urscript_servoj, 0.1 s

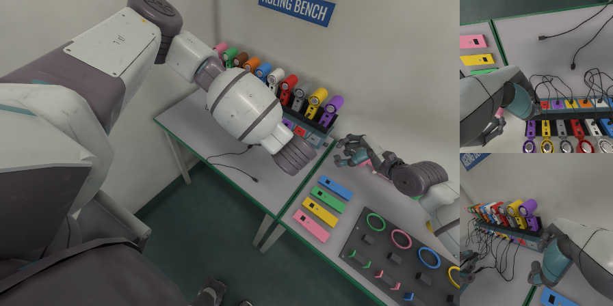R joints 57 49 -70 101 61 -25 57, 674 -61 136, -7 70 -71, 99 11 1, 20, tips 24 29 133, 25 86 135, 9 54 93. L joints 94 35 -119 123 26 -78 -50, 602 104 171, 94 25 -24, 18 25 95, 0, tips 21 -46 153, 24 -69 155, 9 -55 79. Torso joints 555. Base. Camera 107 39 743, 48 31 -82, 54 -84 0
servoj([0.9890, 0.8587, -1.2264, 1.7593, 1.0708, -0.4366, 1.0032]) # right
rq_move(211) # right
set_thumb([0.024, 0.029, 0.133]) # right
set_index([0.025, 0.086, 0.135]) # right
set_middle([0.009, 0.054, 0.093]) # right
servoj([1.6478, 0.6051, -2.0785, 2.1543, 0.4568, -1.3576, -0.8802]) # left
rq_move(255) # left
set_thumb([0.021, -0.046, 0.153]) # left
set_index([0.024, -0.069, 0.155]) # left
set_middle([0.009, -0.055, 0.079]) # left
set_torso([0.555])
set_base([0.000, 0.000, 0.0000])

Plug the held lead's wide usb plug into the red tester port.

servoj([0.9908, 0.8599, -1.2241, 1.7618, 1.0687, -0.4384, 1.0052]) # right
servoj([1.6193, 0.5564, -2.1227, 2.0253, 0.3882, -1.2783, -0.9462]) # left
set_thumb([0.024, -0.062, 0.147]) # left
set_index([0.027, -0.053, 0.149]) # left
set_base([0.000, 0.000, 0.0002])
